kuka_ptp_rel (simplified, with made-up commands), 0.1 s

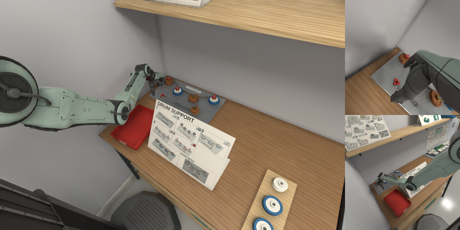R joints -27 31 59 -10 -54 18, 713 308 96, 0 0 -100, 98 22 0, 67, tips 20 -2 149, 19 117 150, 8 52 90, -13 49 79. Torso joints 821. Base. Camera 123 -403 855, 45 47 -76, 62 -77 -10

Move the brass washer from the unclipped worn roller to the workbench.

PTP_REL {A1 1.43, A2 -0.12, A3 0.32, A4 0.79, A5 -0.02, A6 -1.39}
GRIP(53.8)
SET_thumb({thumb_x 0.1, thumb_y 2.9, thumb_z 0.1})
SET_index({index_x 0.1, index_y -3.5, index_z 0.2})
